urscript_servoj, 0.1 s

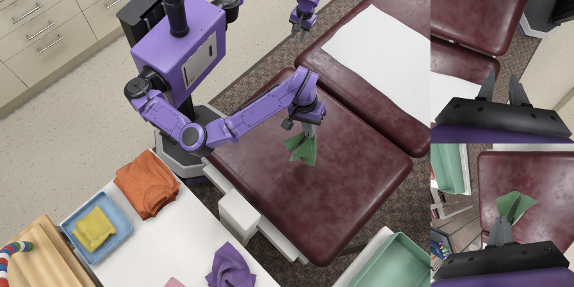R joints 100 13 113 71 -60 -132 4, 605 -42 1106, 38 -1 -93, -92 -13 -37, 2. L joints 87 106 105 132 57 121 -105, 329 407 942, 0 0 -100, -100 0 0, 32. Torso joints 671. Base. Camera 654 -547 2024, -26 30 -92, 80 60 -4
servoj([1.7476, 0.2266, 1.9636, 1.2351, -1.0472, -2.3069, 0.0742]) # right
rq_move(250) # right
servoj([1.5203, 1.8417, 1.8298, 2.3042, 0.9953, 2.1193, -1.8245]) # left
rq_move(167) # left
set_torso([0.671])
set_base([0.000, 0.000, 0.0000])

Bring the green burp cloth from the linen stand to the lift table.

servoj([1.7368, 0.2436, 1.9747, 1.2544, -1.0115, -2.3542, -0.0859]) # right
rq_move(244) # right
servoj([1.5205, 1.8420, 1.8302, 2.3051, 0.9951, 2.1198, -1.8241]) # left
set_base([0.000, 0.000, 0.0003])
